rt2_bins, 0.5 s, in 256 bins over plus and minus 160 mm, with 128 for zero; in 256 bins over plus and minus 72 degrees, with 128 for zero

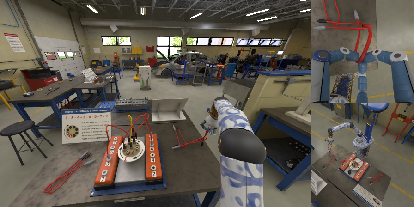R 652 -49 258, 25 -2 -97, -27 -96 -5, 6, tips 0 -15 132, 9 5 132, -7 4 131. Base. Camera 29 174 751, 86 22 -46, 25 -97 0

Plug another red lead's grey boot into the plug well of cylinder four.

0 156 134 199 127 102 128 255 128 128 128 128 128 128 128 128 128 128 128 128
